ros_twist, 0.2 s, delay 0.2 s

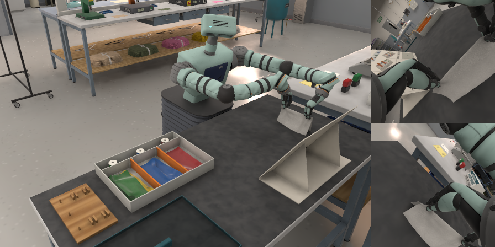R 518 160 93, 0 0 -100, 6 100 0, 0, tips 11 37 105, 18 44 106, 3 46 104. L 665 150 93, 0 0 -100, 7 100 0, 0, tips 13 -36 105, 18 -45 105, 3 -41 105. Base. Camera 1323 -1231 856, -66 56 -50, 65 76 0

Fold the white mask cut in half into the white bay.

right_twist: {linear: {x: -0.032, y: -0.029, z: 0.062}, angular: {x: 0.00, y: 0.00, z: 0.00}}
right_gripper: {position: 0.000}
right_thumb: {thumb_x: 0.000, thumb_y: 0.000, thumb_z: 0.000}
right_index: {index_x: 0.000, index_y: 0.000, index_z: 0.000}
right_middle: {middle_x: 0.000, middle_y: 0.000, middle_z: 0.000}
left_twist: {linear: {x: -0.036, y: -0.026, z: 0.065}, angular: {x: 0.00, y: 0.00, z: 0.00}}
left_gripper: {position: 0.000}
left_thumb: {thumb_x: 0.000, thumb_y: 0.000, thumb_z: 0.000}
left_index: {index_x: 0.000, index_y: 0.000, index_z: 0.000}
left_middle: {middle_x: 0.000, middle_y: 0.000, middle_z: 0.000}
cmd_vel: {linear: {x: 0.000, y: 0.000}, angular: {z: 0.00}}
